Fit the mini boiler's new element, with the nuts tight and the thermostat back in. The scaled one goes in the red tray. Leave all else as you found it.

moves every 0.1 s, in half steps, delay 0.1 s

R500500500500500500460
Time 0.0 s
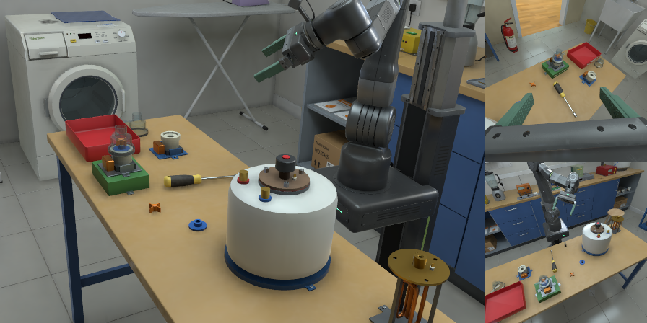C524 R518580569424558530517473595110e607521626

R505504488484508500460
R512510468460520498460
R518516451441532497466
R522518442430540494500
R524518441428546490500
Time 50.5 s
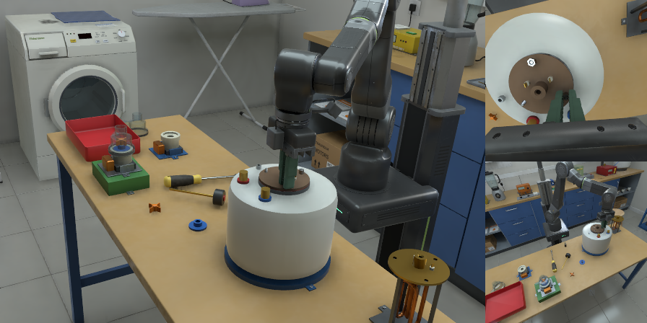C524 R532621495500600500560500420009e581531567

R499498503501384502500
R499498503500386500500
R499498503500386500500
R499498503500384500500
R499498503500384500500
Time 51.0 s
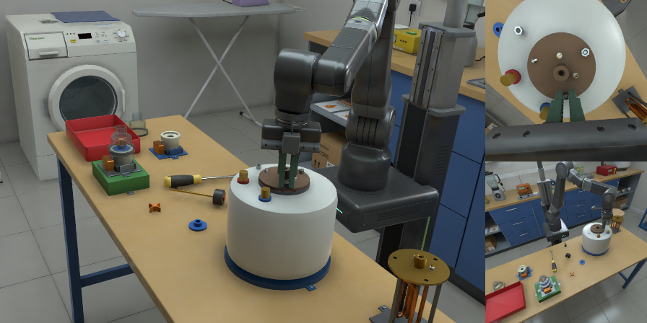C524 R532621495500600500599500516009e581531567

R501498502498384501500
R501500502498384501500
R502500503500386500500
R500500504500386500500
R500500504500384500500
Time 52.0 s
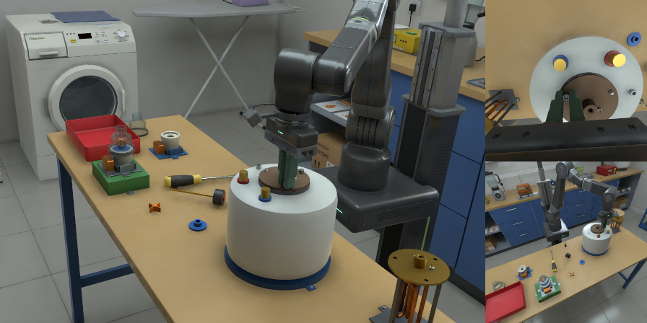C524 R532621495500600500432500573009e581531567

hold
hold
hold
R499498503498500501500
hold
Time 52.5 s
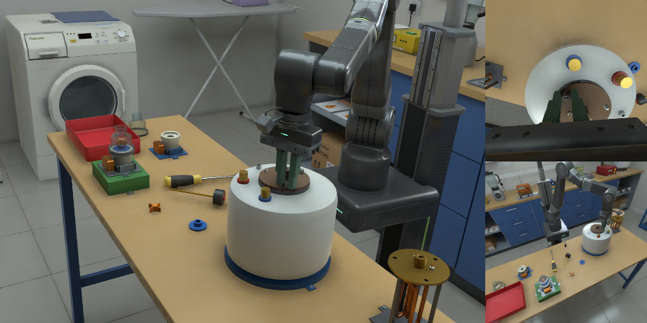C524 R532621495500600500418500558016e581531567

hold
R501498502
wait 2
R501498502500548500500
R501498502500598500500
R499498503500614500500
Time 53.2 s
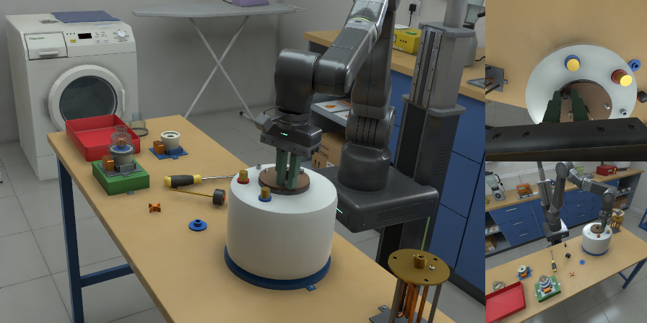C524 R532621495500600500435500576016e581531567

R500498504500614500500
R502498503500616500500
R501498502500616500500
R501498502500616500500
R499498503500616500500
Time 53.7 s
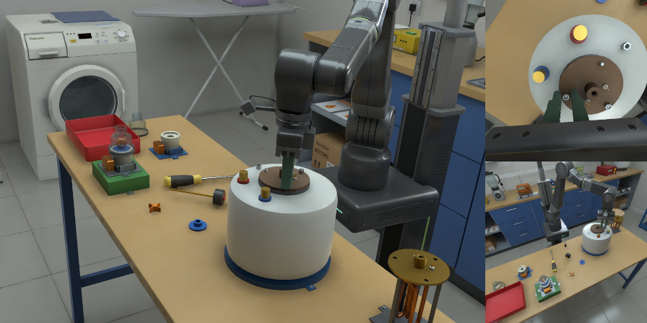C524 R532621495500600500537500593016e581531567

R499498503500616500500
R501498502500616500500
R502498503500616500500
R502498503500616500500
R499498503498616501500
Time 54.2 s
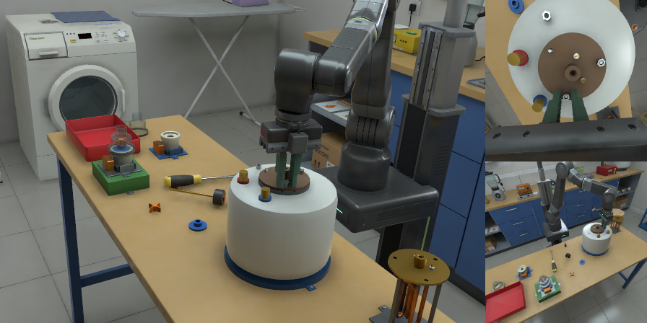C524 R532621495500600500600500510016e581531567

R499498503498616501500
R502498503500616500500
R501498502500616500500
R501498502500616500500
R499498503499614498500
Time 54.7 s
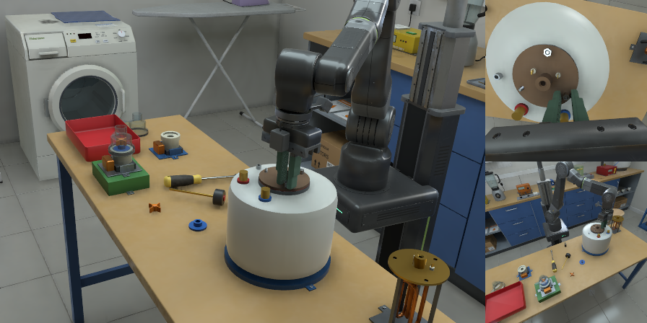C524 R532621495500600500554500416016e581531567

R499498503499614498500
R501498502500616500500
R502498503500616500500
R502498503500616500500
R499498503500616500500
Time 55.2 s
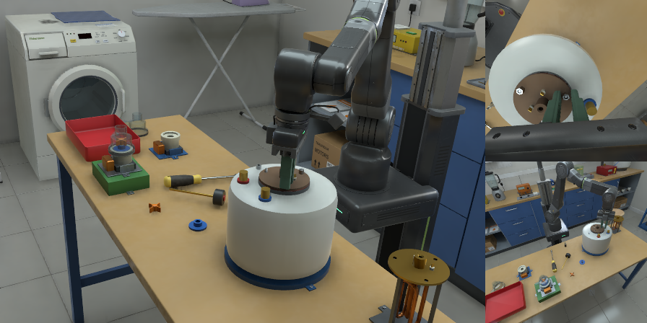C524 R532621495500600500451500413016e581531567

R501498502500608500484
R501498502498568501500
hold
hold
R500498504500500500500
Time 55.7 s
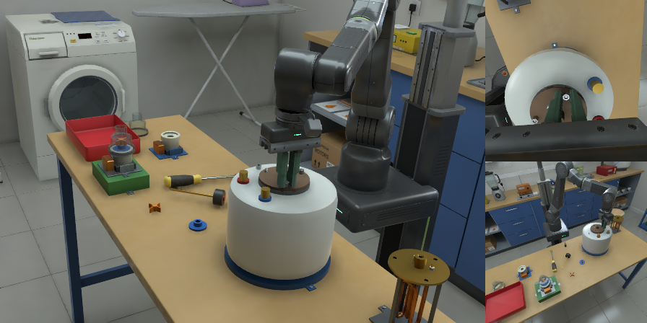C524 R532621495500600500409500458009e581531568

hold
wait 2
R500498504500452500500
R500498504500402500500
R500500504500384500500
R500500504501384502500
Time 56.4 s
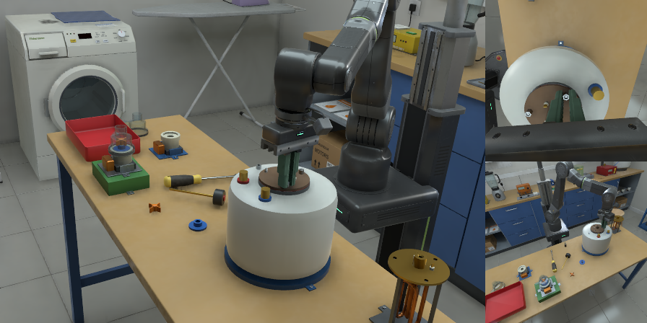C524 R532621495500600500437500422009e581531568

R499500503501384502500
R499500503500382500500
R499500503500382500500
R499500503500384500500
R499500503501386502500
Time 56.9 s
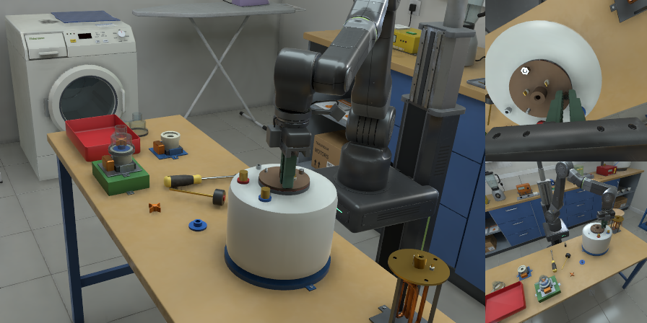C524 R532621495500600500540500409009e581531567

R499500503501384502500
R499500503500384500500
R499500503500384500500
R499500503500384500500
R499500503500384500500
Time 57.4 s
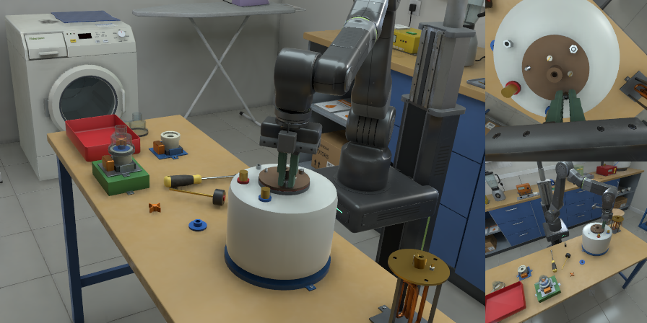C524 R532621495500600500600500493009e581531567

R499500503500384500500
R501500502500384500500
R501500502500384500500
R501500502500384500500
R500500504500386500500
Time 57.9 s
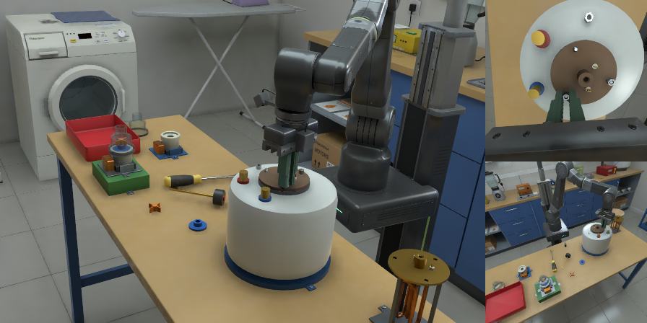C524 R532621495500600500552500586009e581531567

R500500504500386500500
R500500504500384500500
R502500503500384500500
R502500503500384500500
R502500503500392500510
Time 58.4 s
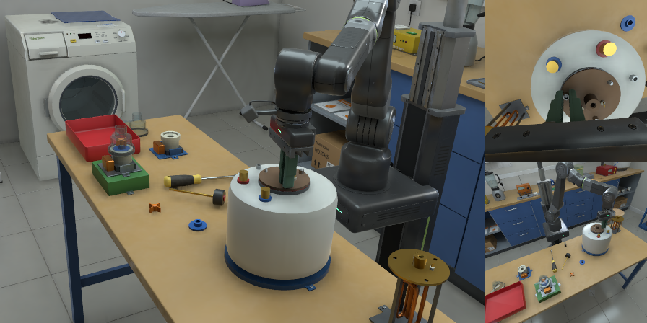C524 R532621495500600500448500586009e581531567

R500500504500432500507
hold
hold
R500500504500500500500
hold
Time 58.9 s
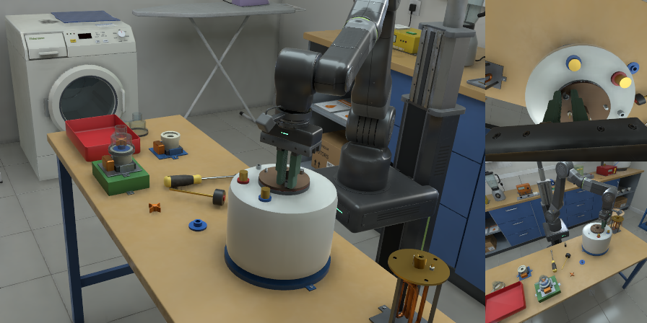C524 R532621495500600500418500558016e581531567

R501498502
hold
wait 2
R501498502500550500500
R501498502500598500500
R501498502498614501500
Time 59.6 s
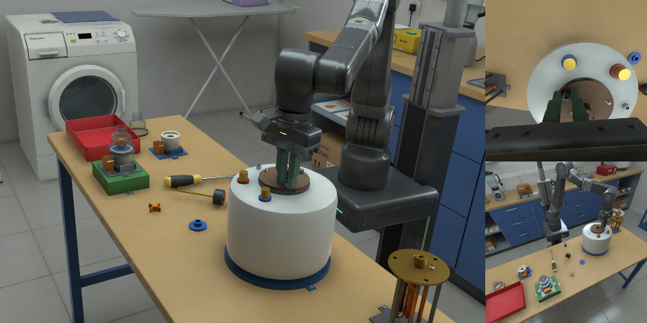C524 R532621495500600501444499583016e581531567

R499498503498614501500
R500498504500616500500
R500498504500616500500
R501498502500616500500
R501498502500616500500
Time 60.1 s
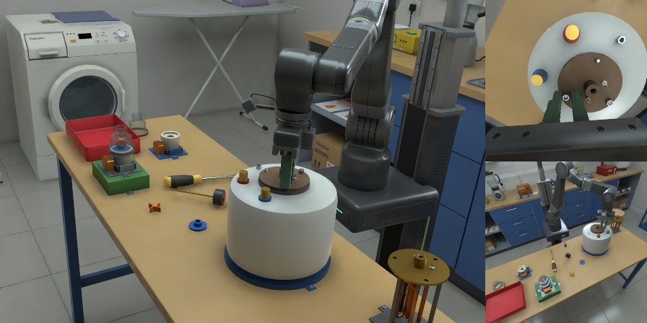C524 R532621495500600500547500588016e581531567

R501498502500616500500
R501498502498616501500
R502498503498616501500
R500498504500616500500
R499498503499616498500
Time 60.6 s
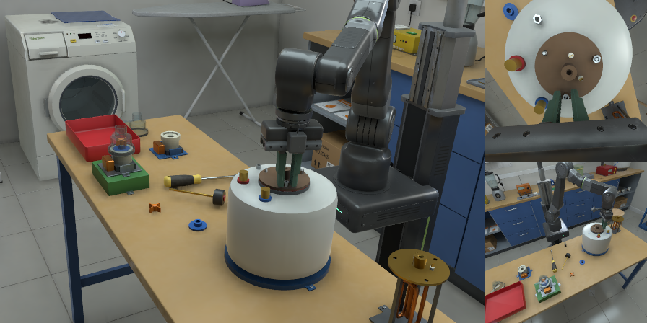C524 R532621495500600500600500499016e581531567

R499498503499616498500
R501498502500614500500
R501498502500614500500
R501500502500616500500
R500498504500616500500
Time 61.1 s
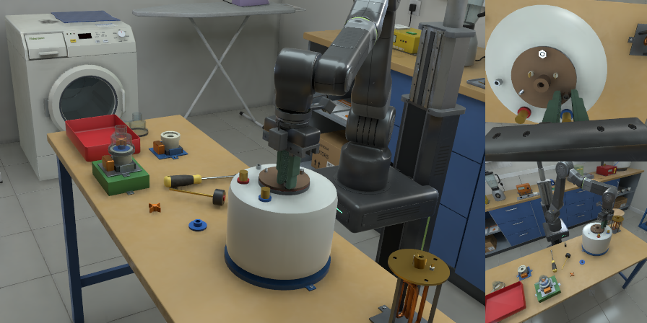C524 R532621495500600500545500411016e581531567

R502498503500616500500
R501498502500616500500
R501498502500616500500
R499498503498616501500
R500498504498616501500
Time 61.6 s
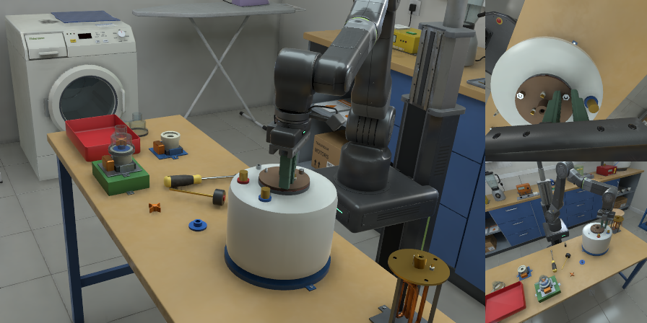C524 R532621495500600500442500419016e581531567

R502498503500608500484
R501498502500568500500
hold
hold
hold
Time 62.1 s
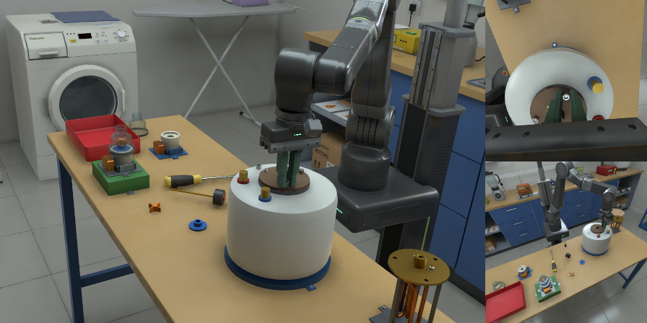C524 R532621495500600500409500458009e581531567

hold
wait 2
R500498504500452500500
R500498504500404500500
R500498504500386500500
R501498502500384500500
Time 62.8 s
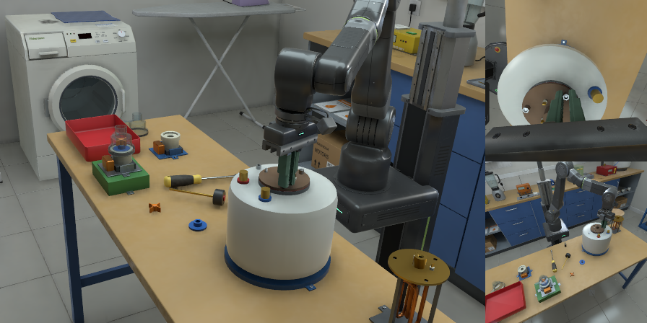C524 R532621495500600500446500416009e581531567

R501498502500384500500
R501498502500384500500
R500498504500384500500
R500498504500384500500
R500498504500386500500
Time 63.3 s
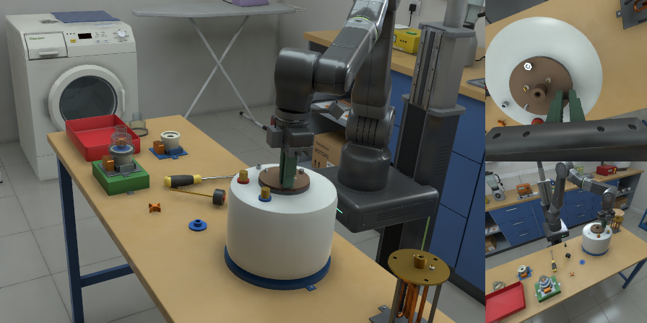C524 R532621495500600500550500414009e581531568

R500498504500386500500
R500500504500384500500
R502500503500384500500
R502500503500384500500
R502500503500384500500
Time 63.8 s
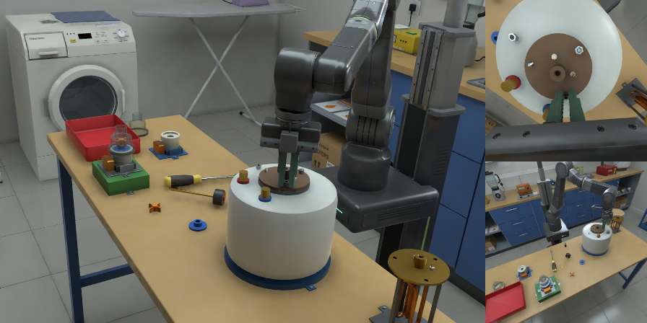C524 R532621495500600500600500504009e581531568

R500500504501384502500
R500500504501384502500
R499500503500384500500
R499500503500384500500
R500500504500384500500
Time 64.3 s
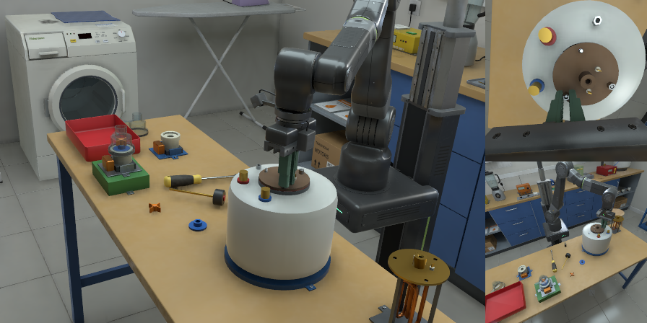C524 R532621495500600500542500591009e581531567

R500500504500384500500
R500500504500384500500
R500500504500384500500
R501500502500384500500
R501500502500392500510
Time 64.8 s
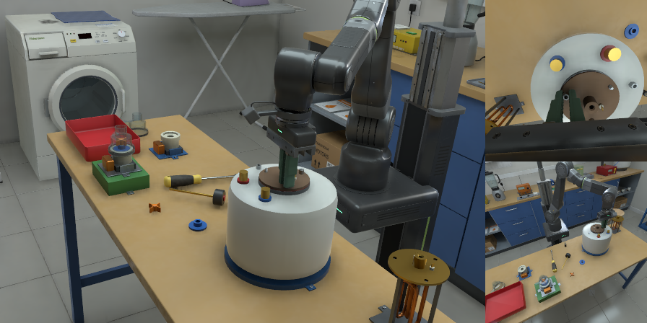C524 R532621495500600500439500579009e581531567

R500500504500434500507
R500500504500476500500
hold
hold
hold
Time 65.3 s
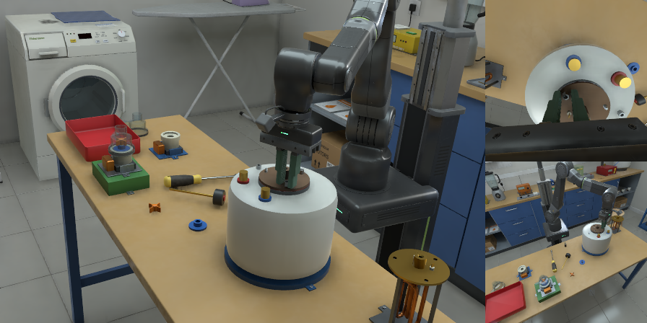C524 R532621495500600500418500557016e581531567

hold
hold
R501498502498550501500
R501498502498598501500
R501498502500614500500
R501498502500616500500
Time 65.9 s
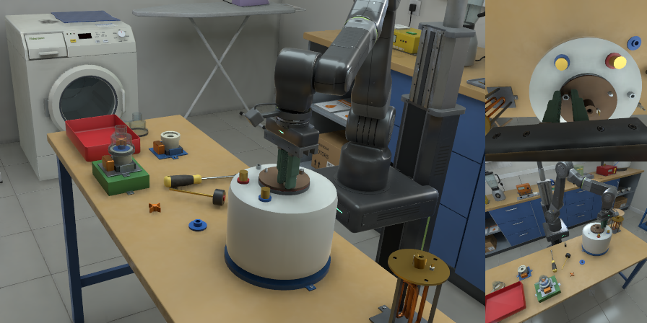C524 R532621495500600500463500593016e581531567

R501498502500616500500
R500498504500616500500
R499498503500616500500
R499498503500616500500
R501498502500616500500
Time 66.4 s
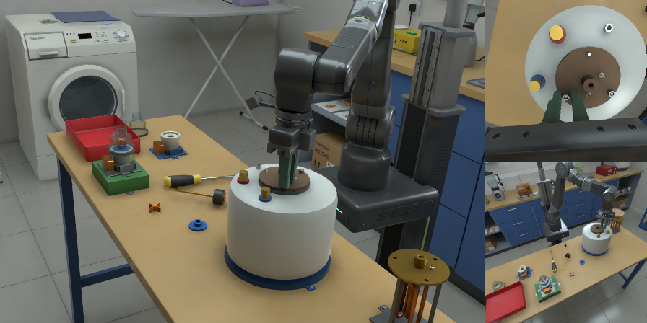C524 R532621495500600500565500576016e581531567

R502498503500616500500
R501498502500614500500
R499498503500614500500
R499498503500616500500
R502498503498616501500
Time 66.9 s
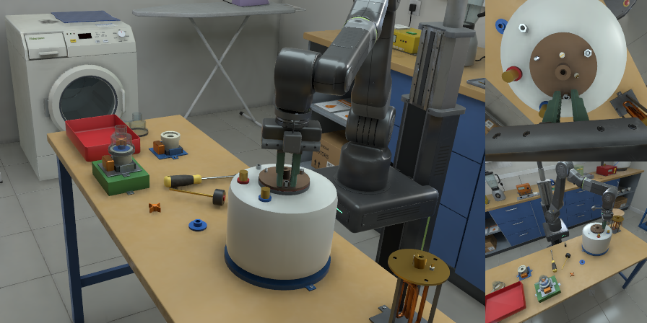C524 R532621495500600500597500477016e581531567

R502498503498616501500
R501498502500616500500
R499498503500616500500
R499498503500616500500
R502498503499616498500
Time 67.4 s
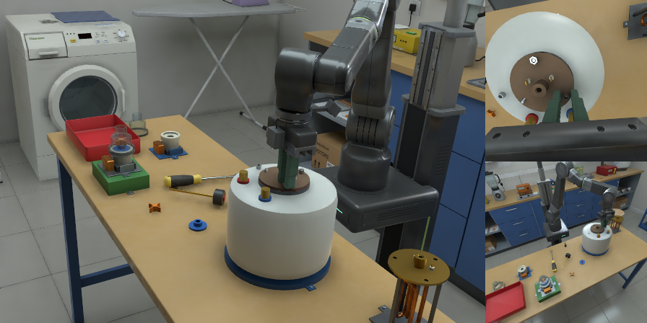C524 R532621495500600500525501403016e581531567

R501498502498616501500
R501498502500616500500
R501498502500616500500
R499500503500616500500
R502498503498608501484
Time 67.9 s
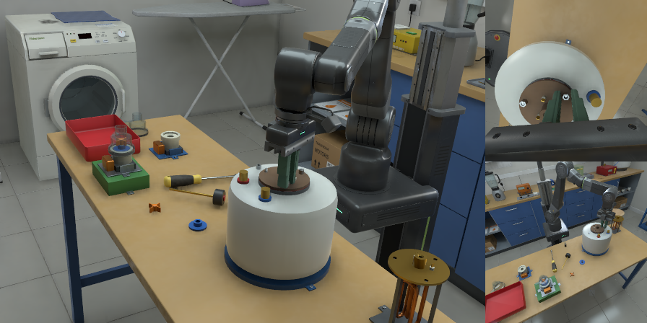C524 R532621495500600500425500433016e581531567

R502498503498566501500
R499498503500524500500
R499498503
hold
hold
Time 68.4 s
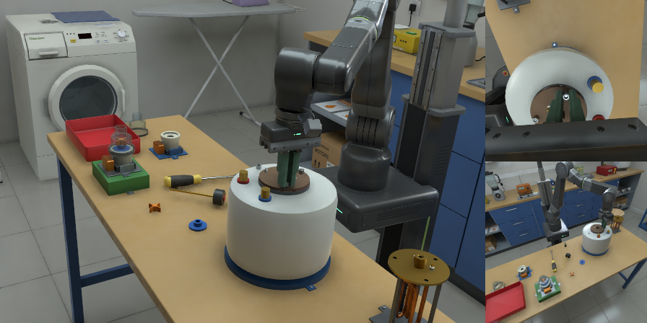C524 R532621495500600500409500459009e581531567

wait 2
R501498502500450500500
R501498502500402500500
R501498502500386500500
R501498502500386500500
R502498503500384500500
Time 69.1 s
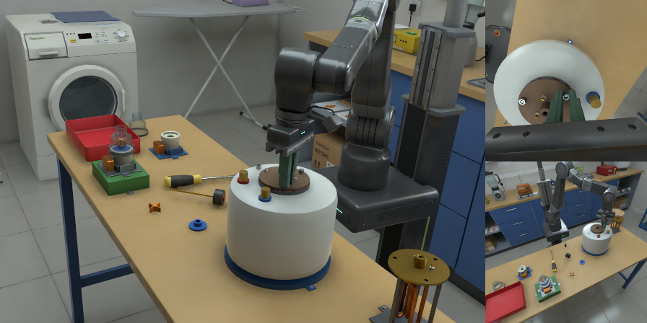C524 R532621495500600500465500406009e581531567

R502498503500384500500
R502498503500384500500
R502498503500384500500
R502498503500384500500
R502498503500384500500
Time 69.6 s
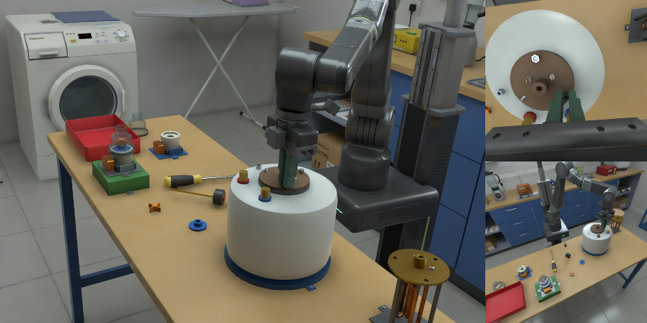C524 R532620495499600500568500426009e581531568

R502498503502384499500
R500500504502384499500
R500500504500384500500
R500500504500386500500
R500500504500386500500
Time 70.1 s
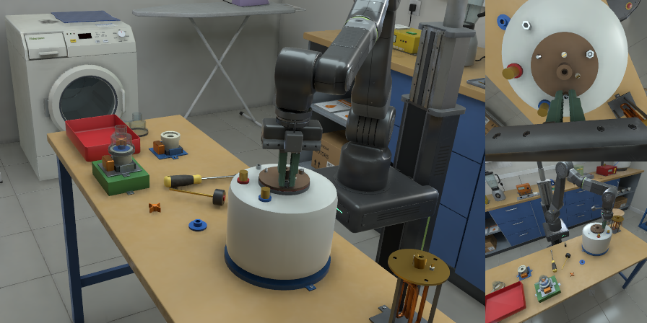C524 R532620495500600500597500526009e581531568

R500500504500384500500
R500500504500384500500
R500500504500384500500
R500500504500384500500
R499500503501384502500
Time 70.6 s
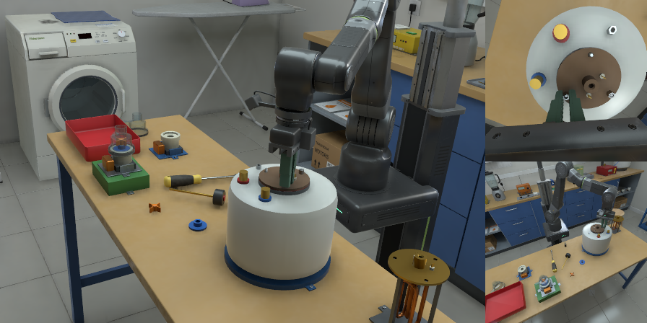C524 R532620495500600500522500598009e581531568

R499500503501384502500
R499500503500384500500
R499500503500384500500
R499500503500392500510
R499500503500434500507
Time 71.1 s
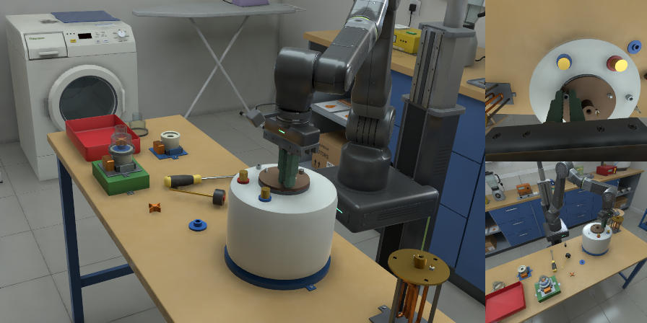C524 R532620495500600500425500566009e581531567

R499500503500476500500
hold
hold
hold
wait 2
R502498503500548500500
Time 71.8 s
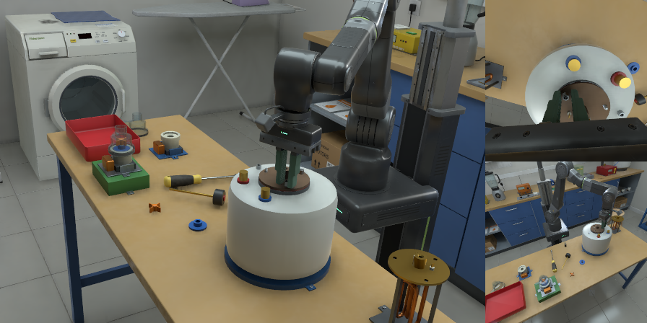C524 R532621495500600500418500558016e581531567

R502498503500594500500
R501498502498610501500
R501498502498610501500
R501498502500610500500
R499498503500610500500
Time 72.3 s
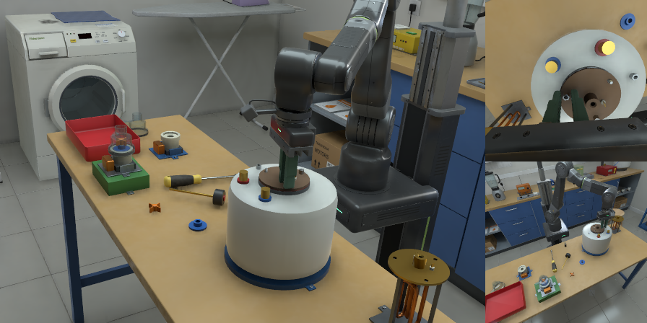C524 R532621495500600500491500600016e581531568

R499498503500612500500
R500498504500612500500
R501498502500612500500
R501498502500610500500
R501498502500610500500
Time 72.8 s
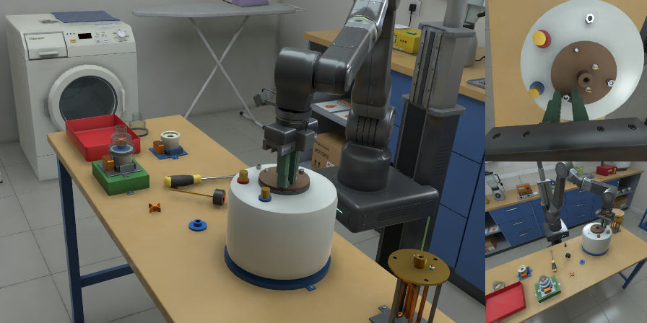C524 R532620495500600500582500557016e581531567

R500498504500612500500
R500498504500612500500
R501498502500610500500
R501498502500610500500
R501498502500612500500
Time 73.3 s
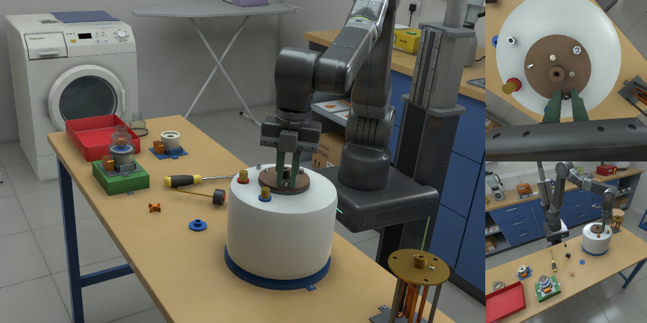C524 R532620495500600500591500458016e581531567

R500498504498612501500
R500498504498610501500
R501498502500610500500
R501498502499604498484
R501498502500566500500
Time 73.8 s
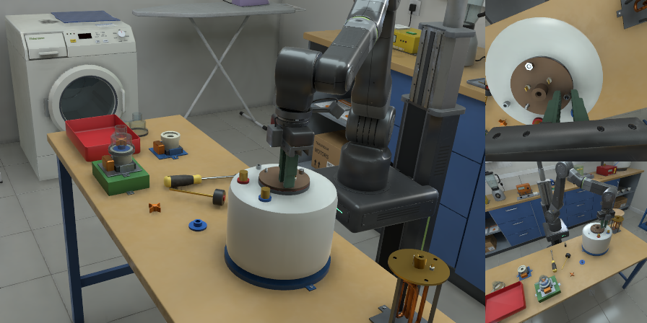C524 R532620495500600500510501401016e581531567

hold
hold
hold
R500498504498500501500
hold
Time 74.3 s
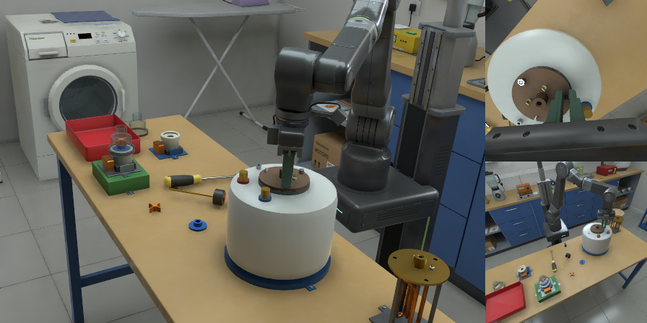C524 R532620495500600500491500400009e581531568

hold
R502498503500454500500
R502498503500410500500
R502498503502396499500
R500498504502394499500
